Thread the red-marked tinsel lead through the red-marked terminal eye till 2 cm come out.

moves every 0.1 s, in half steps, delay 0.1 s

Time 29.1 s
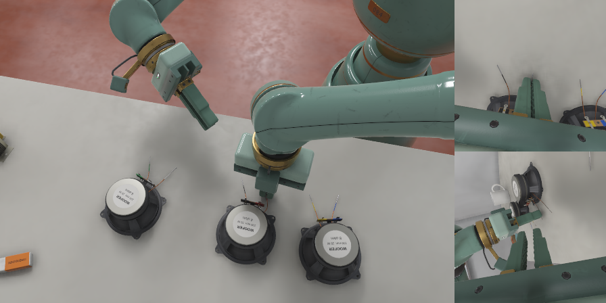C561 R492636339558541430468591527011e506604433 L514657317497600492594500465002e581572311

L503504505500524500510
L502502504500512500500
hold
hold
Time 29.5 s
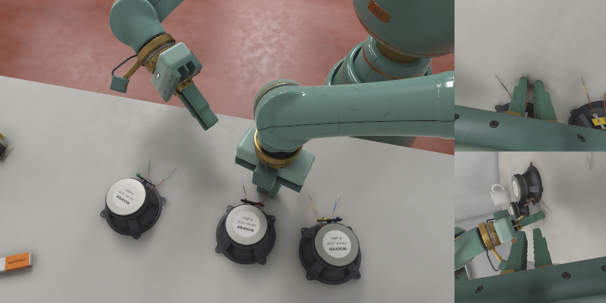C561 R492636339558541430468591527011e506604433 L515658318496600492588500452012e581572310

L500498500500500500500
L500494500
L500490500
hold
hold
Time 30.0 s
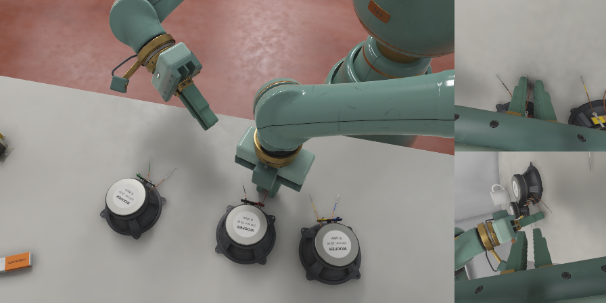C561 R492636339558541430468591527011e506604433 L514657318496600492588500452012e581572310

hold
hold
L500500500502490499500
L502500499502480499500
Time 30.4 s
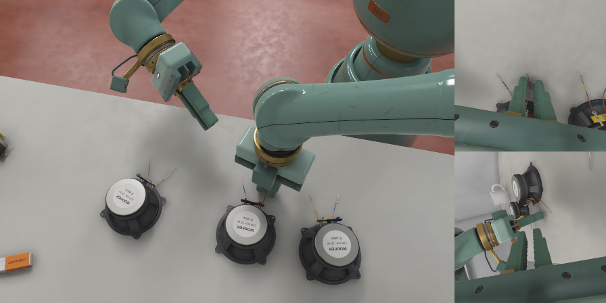C561 R492636339558541430468591527011e506604433 L514657318496600493588500453012e581571310

L501500497502474499500
L500500496504470498500
L501502497504468498500
L501502497504470498500
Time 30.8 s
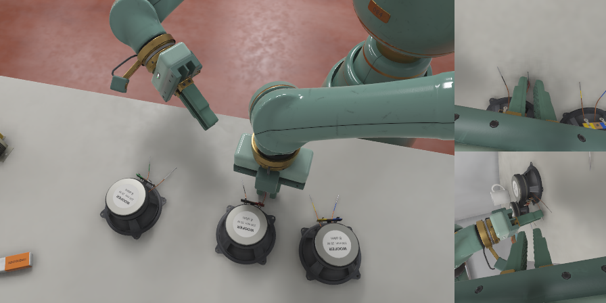C561 R492636339558541430468591527011e506604433 L514658317498600494596500472012e581572311

L501502497504474500500
L501502497503478501500
L501500497502486499500
hold
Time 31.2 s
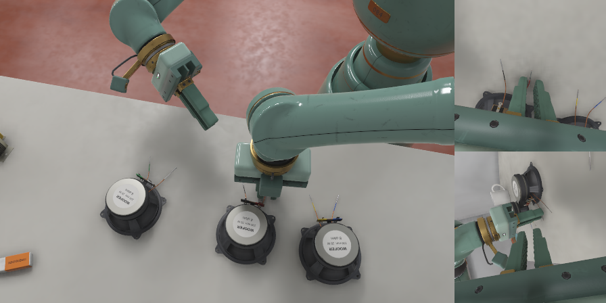C561 R492636339558541430468591527011e506604433 L514658316499600496600500490012e581574311

L501498502
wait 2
L500500500
L498500501500500500494
L498500501
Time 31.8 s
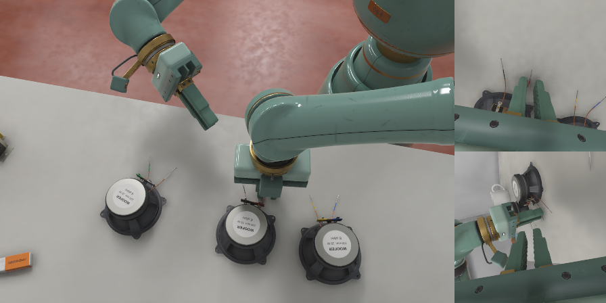C561 R492636339558541430468591527011e506604433 L514658316500600497600500491012e581574311

hold
L500498500
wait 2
L502496499500490500500
L503494496500480500500
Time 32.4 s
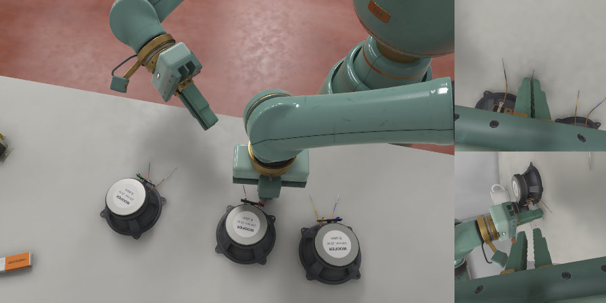C561 R492636339558541430468591527011e506604433 L514658316500600497600500491002e580574311

L503494496500472500500
L503492496500466500500
L503492496500464500500
L505492496500464500500
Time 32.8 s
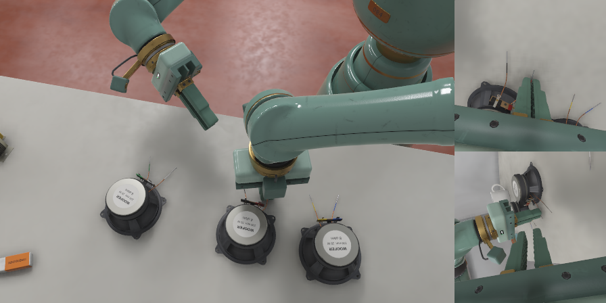C561 R492636339558541430468591527011e506604433 L514657315500600497599500511002e581574311

L505494496500462500500
L503494496500462500500
L503494496502464499500
L503494496502464499500
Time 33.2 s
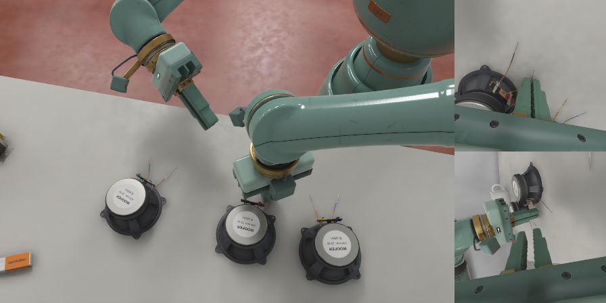C561 R492636339558541430468591527011e506604433 L515656314501600497592500538002e581574310

L505494497500464500500
L504494498500464500500
L504494498500464500500
L504496498500464500500
